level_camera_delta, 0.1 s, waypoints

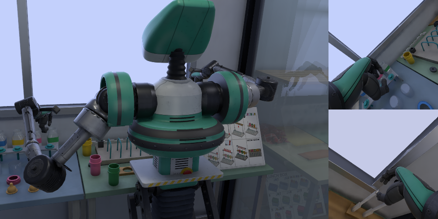R 192 432 1742, -9 96 27, -32 -29 90, 32, tips 15 24 124, 23 70 125, 6 70 125, -10 40 66, -21 39 60. L -470 529 1276, 0 95 31, 0 31 -95, 6, tips 18 -32 106, 18 -63 108, 7 -43 74, -10 -40 66, -21 -39 60. Base. Camera 724, 2 31 95, 100 -6 0

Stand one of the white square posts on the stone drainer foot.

R503505503500502500499t500499500i500500500m500500500r500499500l501500500 L500500500500501499500t500500500i500501500m500500500r500500500l500500500 B500500500
